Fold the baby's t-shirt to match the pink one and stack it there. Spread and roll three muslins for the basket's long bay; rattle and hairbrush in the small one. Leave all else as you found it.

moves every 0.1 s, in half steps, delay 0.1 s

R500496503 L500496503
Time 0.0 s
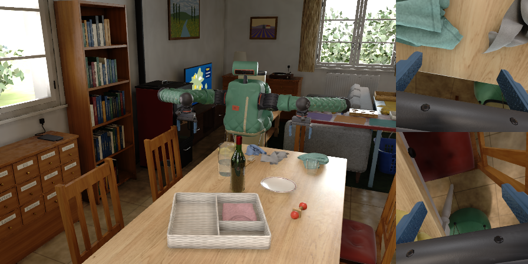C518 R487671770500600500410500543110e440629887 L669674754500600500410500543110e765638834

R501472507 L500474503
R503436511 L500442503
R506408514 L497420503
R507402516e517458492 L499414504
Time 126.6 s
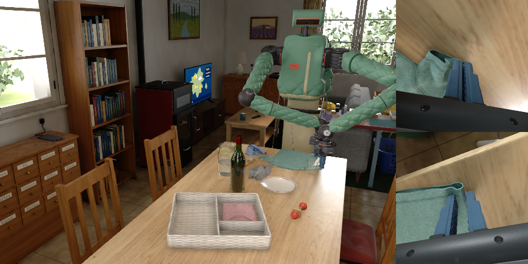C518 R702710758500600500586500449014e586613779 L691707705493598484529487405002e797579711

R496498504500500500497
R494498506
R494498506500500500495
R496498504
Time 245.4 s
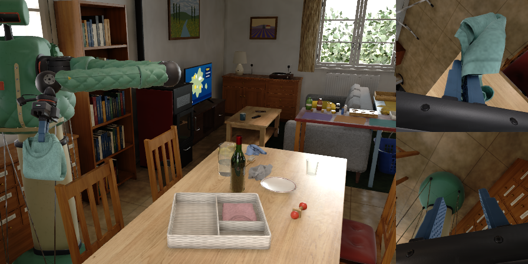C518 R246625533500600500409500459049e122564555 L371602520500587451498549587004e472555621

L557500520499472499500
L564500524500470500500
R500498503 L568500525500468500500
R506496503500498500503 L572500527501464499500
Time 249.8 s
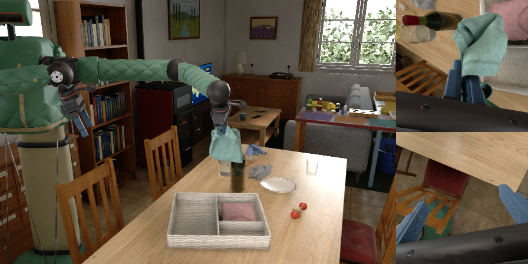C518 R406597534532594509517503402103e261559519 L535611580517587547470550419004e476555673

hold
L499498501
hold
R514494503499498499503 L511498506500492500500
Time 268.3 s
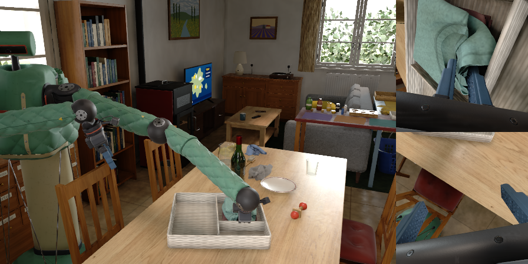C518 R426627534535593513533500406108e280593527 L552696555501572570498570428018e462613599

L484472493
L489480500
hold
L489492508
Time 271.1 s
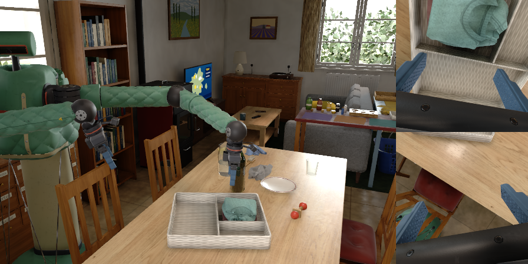C518 R426628534535593513533500406108e280593527 L542663572493600500497500400099e475590678

hold
L496492504
L497494503
hold
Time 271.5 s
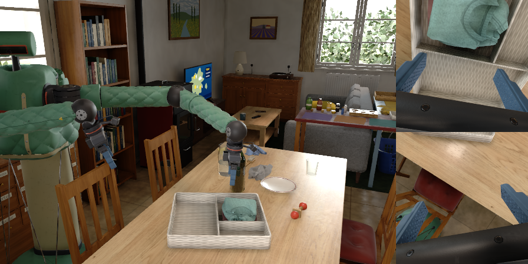C518 R426627534536593513533500406108e280593527 L542663573493600500497500400099e475590679

hold
hold
L500504494501486499497
L503512486504470496495
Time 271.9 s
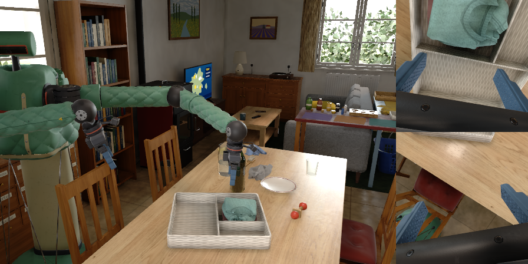C518 R426628534535593513533500406108e280593527 L542663573493600500497500400099e475590678

L504516479506466494500
L504516479506466492500
L504514482506464492500
L504514482506466494496
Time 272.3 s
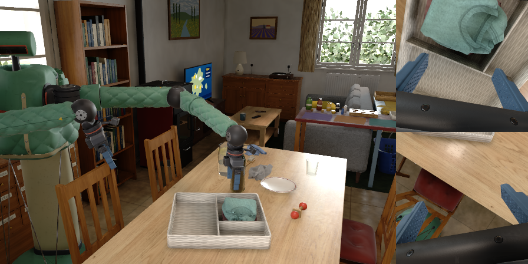C518 R426628534535593513533500406108e280593527 L544667568497600503521503402094e476590673

L504514482506466494500
L504514482504466493497
L503516480504466493500
L503516483506466494500
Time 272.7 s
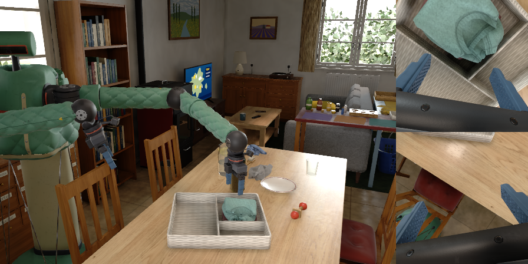C518 R426627534535593513533500406108e280593527 L545671564500600506545506411087e476591666

L504514482506466494500
L504514482506464494495
L503516480504464493500
L503516480506466492500
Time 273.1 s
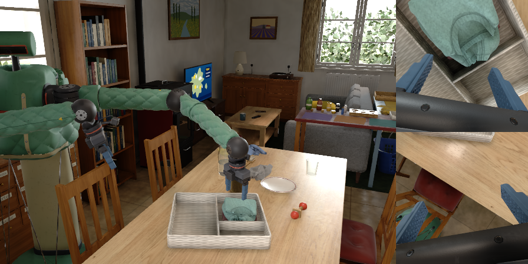C518 R426627534535593513533500406108e280593527 L546675559502599511567507426082e477592659

L503514483507466493500
L501514482506466494495
L503514483504466493500
L503514480504466493500e494508424
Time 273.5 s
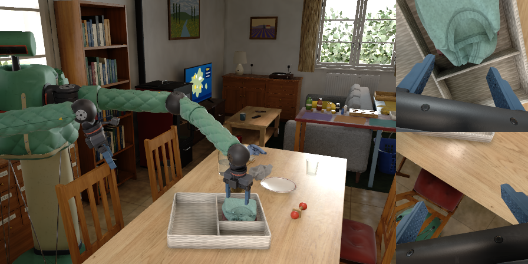C518 R426627534535593513533500406108e280593527 L548680555503599516584506446077e477594650

L503514480506466494500e493508417
L503512480506466494496
L503512483506466494500
L501514482506466494497
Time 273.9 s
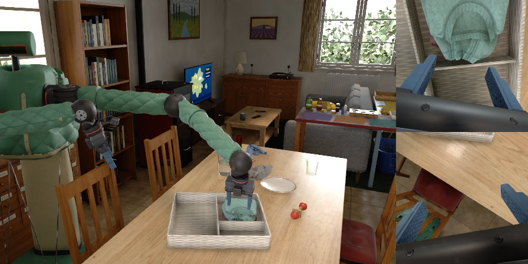C518 R426628534535593513533500406108e279593527 L549683551503598520594504466072e476594640

L501516482504466493500
L500514483504468493500
L500506492504480496500
hold
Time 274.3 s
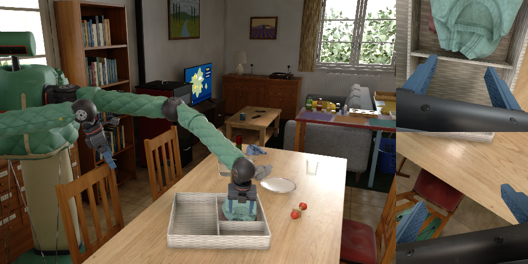C518 R426627534535593513533500406108e280593527 L550688546501597525600500494070e474597631

hold
hold
L496496510496500499486
L496498516492500500472
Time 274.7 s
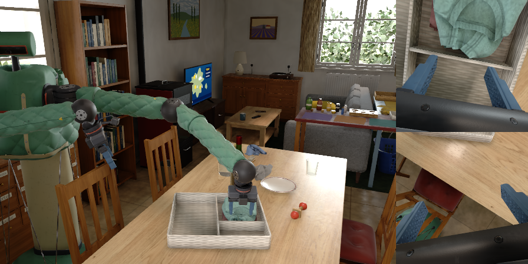C518 R426627534535593513533500406108e280593527 L550688546501597526600500497070e474597629

L497498520492500500500
L496498516492500500474
L496498516492500500500
L496498518492500500486
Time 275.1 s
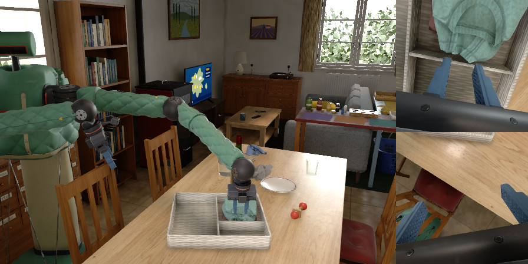C518 R426627534536593513533500406108e279593527 L550689548501598520600499497028e475596636

L496498518492500500500
L497498520490500501487
L496498516490500501500
L497500517492500500500
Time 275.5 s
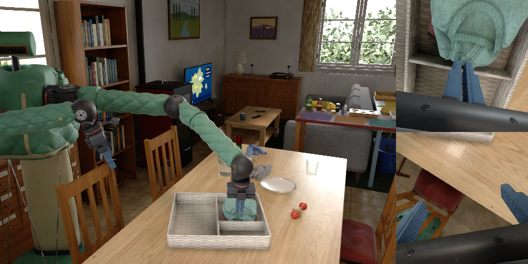C518 R426627534536593513533500406108e280593527 L550690552501599514600499497000e476595643

L496504513490500501500
L497508514487500501500
L499512513486500500500
L497512511486500500500
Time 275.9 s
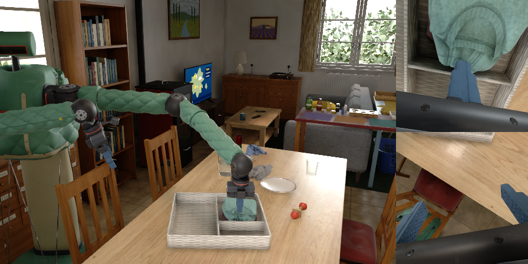C518 R426627534536593513533500406108e280593527 L550691554500600508600500497000e476595649

L497512508
L496514504
L494516500
L496516501
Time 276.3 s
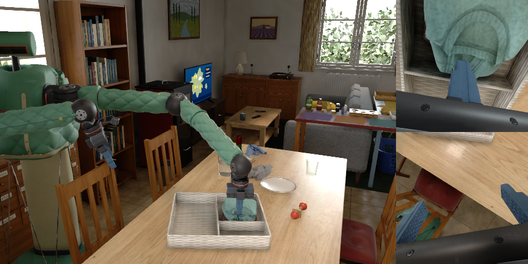C518 R426627534536593513533500406108e279593527 L550695556500600500600500497000e477595652

L497514503
L497514503
L497512503
L496508501
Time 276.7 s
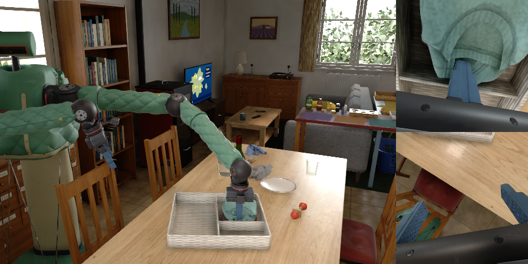C518 R426627534535593513533500406108e280593527 L550700556500600500600500497000e477596650

L497506500
L496508499
L494508500
L496506501500500500510
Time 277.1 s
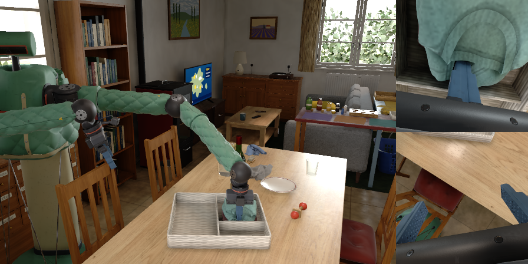C518 R426627534536593513533500406108e280593527 L550702555500600500600500497000e476596649

L499502501500500500509
hold
L497500503500500500497
hold
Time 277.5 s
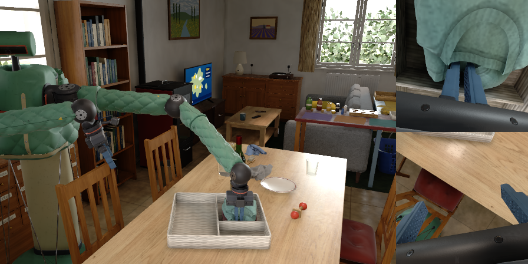C518 R426627534536593513533500406108e280593527 L550703555500600500600500497008e476597648

L499500504500500500507
hold
hold
hold
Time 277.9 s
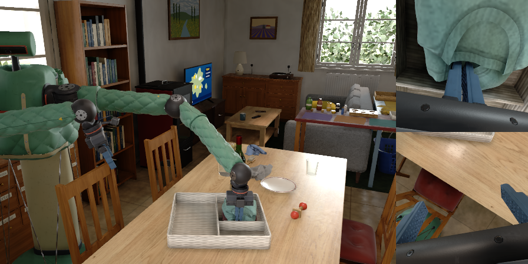C518 R426627534536593513533500406108e280593527 L550703555500600500600500497007e476597648

hold
L497500503500500500507
hold
L499500501500500500509
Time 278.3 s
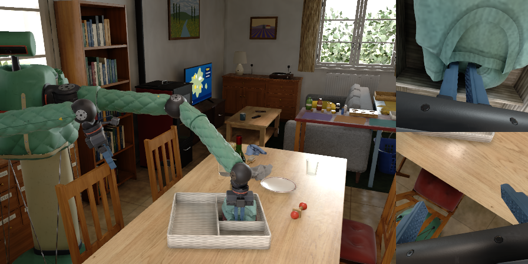C518 R426627534536593513533500406108e280593527 L550703555500600500600500497012e476597648

hold
L497502503500500500508
hold
L500500503501500499509
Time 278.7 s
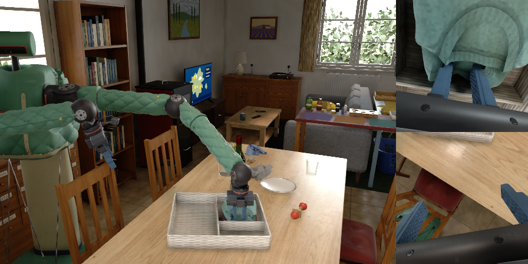C518 R426627534536593513533500406108e280593527 L550703555500600500600500497026e476597648

hold
L500502503500500500507
hold
L499502504500500500507
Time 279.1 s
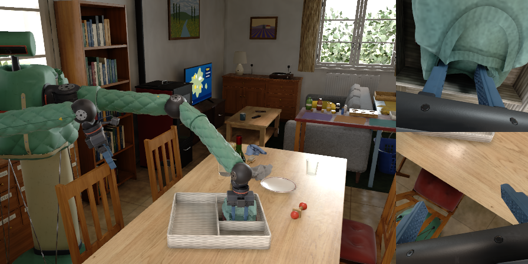C518 R426627534536593513533500406108e280593527 L550703555500600500600500497039e476597647

hold
L499502504500500500507
hold
L499502504500500500507
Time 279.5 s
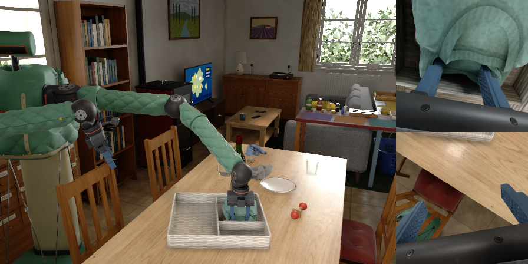C518 R426627534536593513533500406108e280593527 L550703555500600500600500498050e476597647

hold
L500500503500500500507
hold
L497502503500500500507
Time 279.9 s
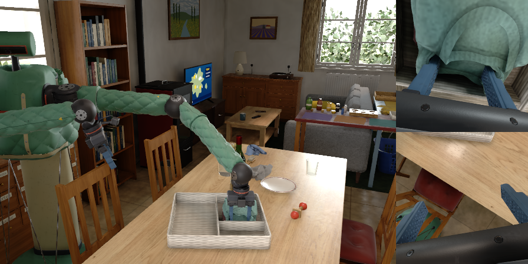C518 R426627534536593513533500406108e280593527 L551703555500600500600500498061e476597647

L497500503
L499500504
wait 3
L497496503
L497494503
L497490503
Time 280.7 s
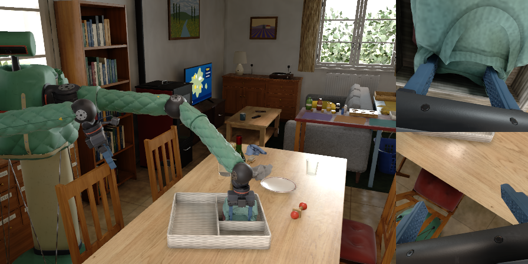C518 R426627534536593513533500406108e280593527 L551703555500600500600500498067e476597647

L497486503500500500495
L497486503
L496488501500500500490
L496488501
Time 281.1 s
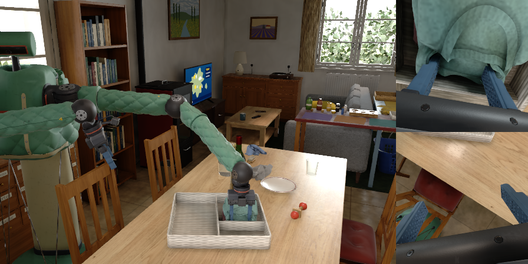C518 R426628534535593513533500406108e280593527 L551702555500600500600500498062e476597648

L496490501500500500493
L497490503
L497490503
L497484503
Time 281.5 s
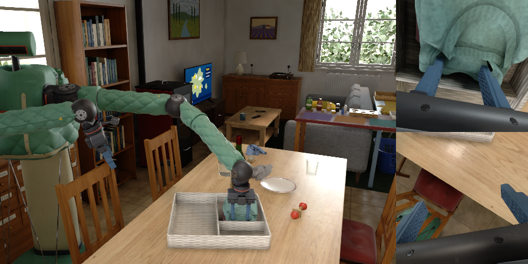C518 R426627534536593513533500406108e279593527 L551700555500600500600500498050e476596649

L497480500
L497478500
L496478501
L496478501
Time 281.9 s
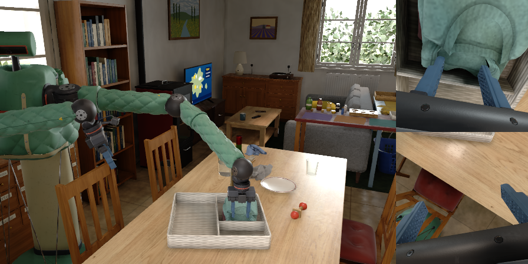C518 R426627534535593513533500406108e279593527 L551698555500600500600500498050e476596650

L497476500500500500506
L497474497503500500500
L497474494506500500513
L496472490508500500500
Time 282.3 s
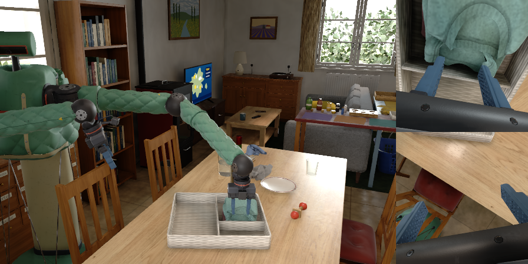C518 R426627534535593513533500406108e279593527 L551693554500600501600500498050e477595650

L496472490508500500506
L496472490508500500500
L497474494507500499500
L497482497
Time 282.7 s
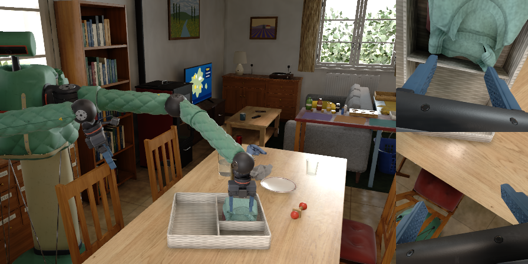C518 R426627534535593513533500406108e280593527 L551688552500600507600500498069e476595647

hold
hold
hold
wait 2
L497496500
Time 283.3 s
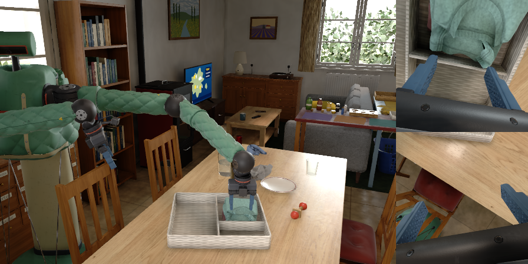C518 R426627534535593513533500406108e280593527 L551687551501600508600500498069e476595646

hold
hold
L496496501
hold
L497496503501502501497e496504459
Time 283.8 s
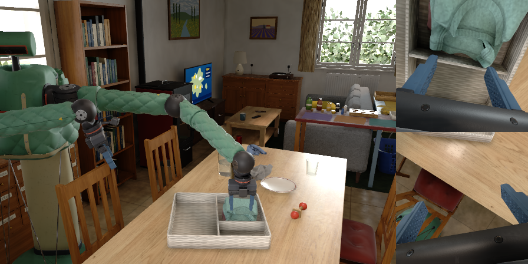C518 R426627534535593513533500406108e279593527 L551687551501600508600500498069e476595645

L496496504504514504500
L496496504507524507500
L496498507508530511500
L496498507508530511495
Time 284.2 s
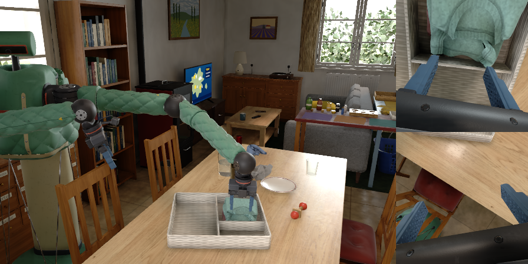C518 R426627534536593513533500406108e279593527 L551687551498599512599504486066e476595643

L497498508510530510500
L496498507510532510497
L497496508508530511500
L497496508508530511497
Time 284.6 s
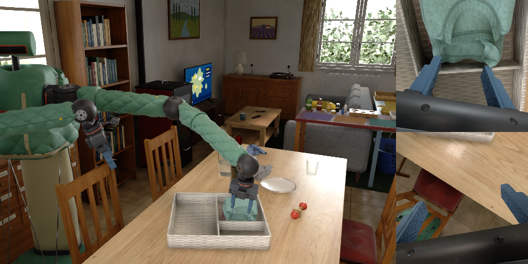C518 R426627534535593513533500406108e280593527 L551688552493598520592514464059e475596637

L496496507508530511500
L496496507510530510497
L497498508510530510500
L497498508510530510497
